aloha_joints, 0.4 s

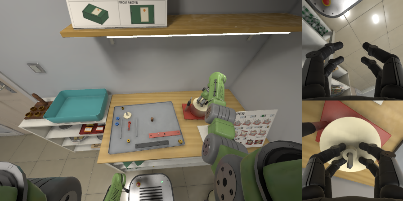R joints 27 42 27 23 36 -111 -104, 615 -464 1000, 2 -1 -100, -40 92 -1, 26, tips 18 -21 147, 18 21 146, -18 21 147, -18 -21 146. L joints -2 -18 -12 72 146 58 147, 130 255 606, -10 24 -97, -83 51 21, 40, tips 18 28 147, 18 -28 147, -18 -28 147, -18 28 147. Torso joints 838. Base. Camera 109 -7 1680, 64 -4 -77, -7 -100 0
[-0.035, -0.309, -0.214, 1.252, 2.557, 1.004, 2.567, 0.32, 0.018, 0.028, 0.147, 0.018, -0.028, 0.147, -0.018, -0.028, 0.147, -0.018, 0.028, 0.147, 0.464, 0.737, 0.479, 0.400, 0.635, -1.941, -1.814, 0.21, 0.018, -0.021, 0.147, 0.018, 0.021, 0.146, -0.018, 0.021, 0.147, -0.018, -0.021, 0.146, 0.838, 0.000, 0.000, 0.000]

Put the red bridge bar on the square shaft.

[-0.035, -0.309, -0.214, 1.253, 2.557, 1.004, 2.567, 0.31, 0.018, 0.028, 0.147, 0.018, -0.028, 0.147, -0.018, -0.028, 0.147, -0.018, 0.028, 0.147, 0.464, 0.720, 0.573, 0.388, 0.685, -2.036, -1.764, 0.21, 0.018, -0.021, 0.147, 0.018, 0.022, 0.147, -0.018, 0.021, 0.146, -0.018, -0.021, 0.147, 0.838, 0.000, 0.000, 0.000]
